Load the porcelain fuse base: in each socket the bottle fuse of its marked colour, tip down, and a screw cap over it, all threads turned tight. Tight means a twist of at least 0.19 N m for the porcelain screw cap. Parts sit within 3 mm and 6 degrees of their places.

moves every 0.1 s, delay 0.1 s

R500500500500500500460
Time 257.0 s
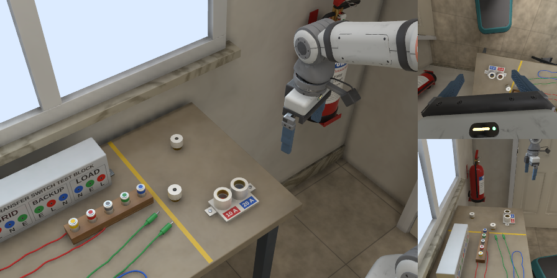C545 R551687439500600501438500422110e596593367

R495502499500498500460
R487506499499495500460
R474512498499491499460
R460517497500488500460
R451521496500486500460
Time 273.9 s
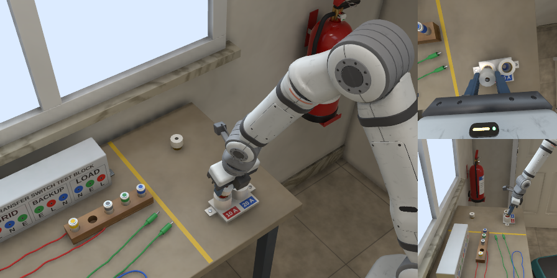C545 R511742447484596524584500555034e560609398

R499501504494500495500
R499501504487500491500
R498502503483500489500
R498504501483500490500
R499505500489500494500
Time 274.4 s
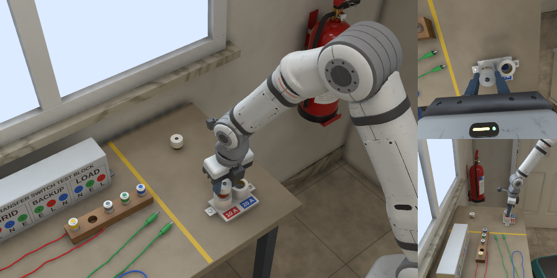C545 R511742449494599509584499555034e557613402

R500506500
R501505499
R501504499
hold
hold
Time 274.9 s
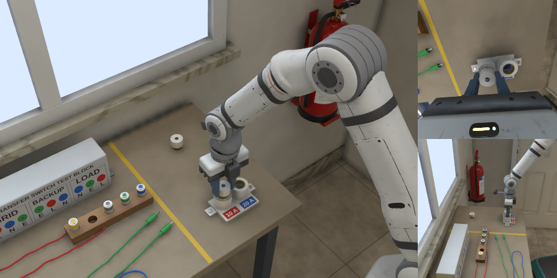C545 R510745449500600500584500555034e554617406

R500500501
hold
hold
R500500500
hold
R500501500
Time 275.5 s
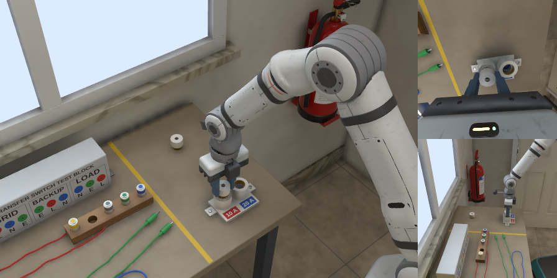C545 R510745449500600500584500555034e554617406

hold
hold
hold
hold
R500500500
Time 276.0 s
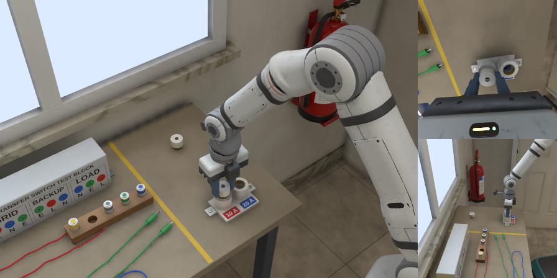C545 R510746449500600500584500555034e554617406

R500501500500504500500
R500501500500523500500
R500501500500544500500
R500501500500556500500
R501501500501559499500
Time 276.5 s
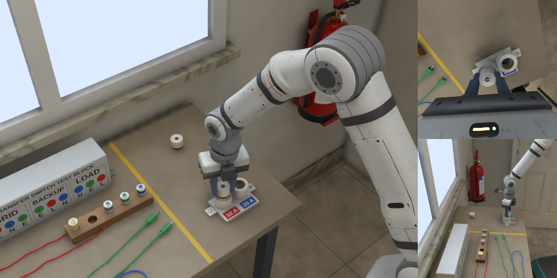C545 R510746449500600500599500517034e554617407

R501501500501559499500
R501501500500559499500
R501501500500558499500
R501501500500558499500
R501501500500558499500
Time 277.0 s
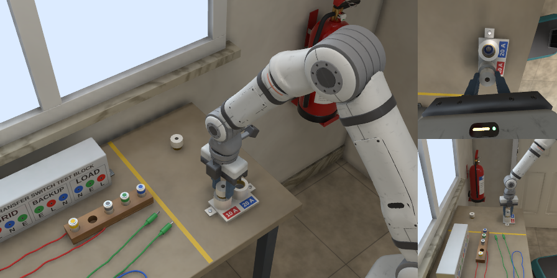C545 R510746449499600500564501423034e554617407

R501501500500558499500
R501501500500558499500
R501501500500559498500
R501501500499559498500
R501501500499558499500
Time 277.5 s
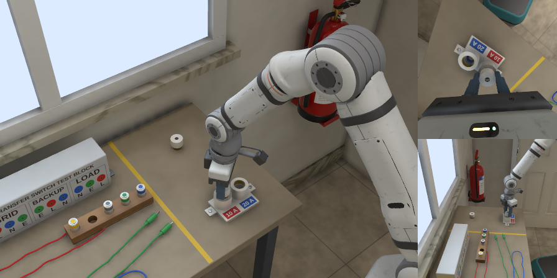C545 R510746449499600501465500406034e554617406

R501501499500558499500
R501501499499558499500
R501501499499559499500
R501501499499559499500
R501501499499558499500
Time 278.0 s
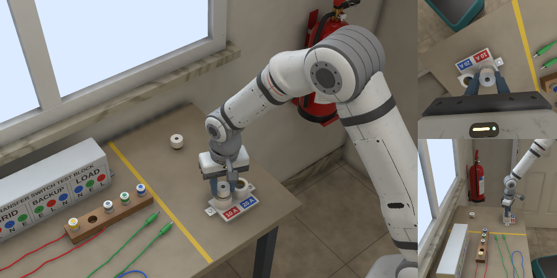C545 R510746449499600501401499483034e554617406

R501501499499558499500
R501501499499559499500
R501501499499559499500
R501501499499558499500
R500501499499558499500
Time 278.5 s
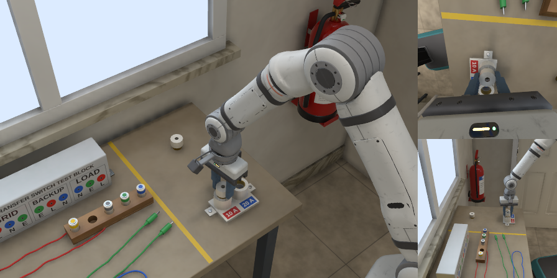C545 R510746449500600501436499577034e553617407

R500501499499558499500
R500501499500559500500
R500501500500559500500
R500501500499555500500
R500501500500535500500
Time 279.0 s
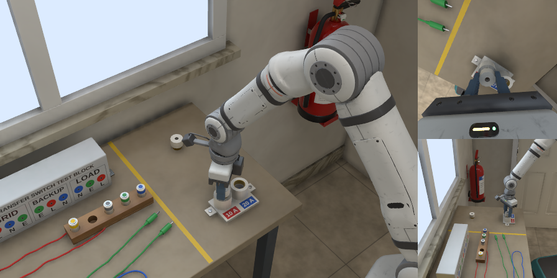C545 R510746449500600501534500594034e553618407

hold
R500501500499502500500
hold
hold
R500501500499500500510
R500501500499500500508
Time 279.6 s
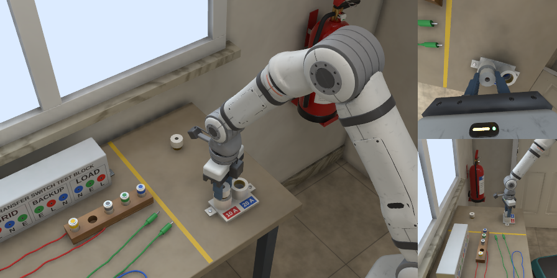C545 R510746449500600500554500584034e553618407

hold
hold
R500499500500496500500
R500499500500477500500
R500499500500456500500
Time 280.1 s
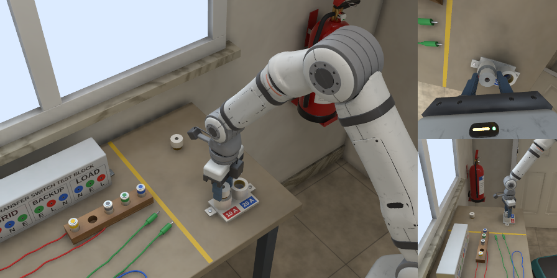C545 R510747449500600500549500587042e553618407

R500499500500445500500
R500499500500443501500
R500499500499442501500
R500500500499442500500
R500500500500443500500
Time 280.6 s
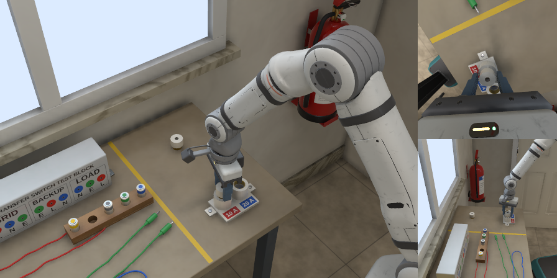C545 R510746449500600500455500589042e553618407

R500500499500443500500
R500499500500442501500
R500500500499442501500
R501500500500443500500
R501500500500443500500
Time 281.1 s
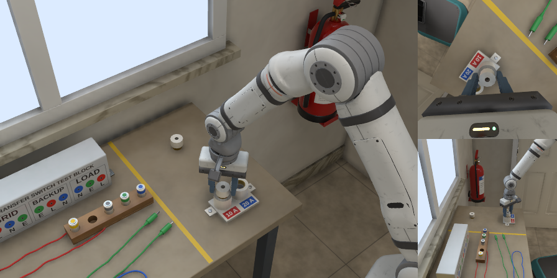C545 R510746449500600500400500507042e553618407

R500499500500443500500
R500500500499443500500
R500500500500442500500
R500500500500442500500
R500499500500443501500
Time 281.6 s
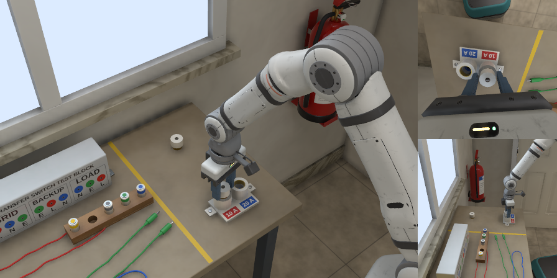C545 R510746449500600500443500418042e553618407

R500500500499443500500
R500500500500443500500
R500500500500443500500
R500499499500443501500
R500500500499442500500
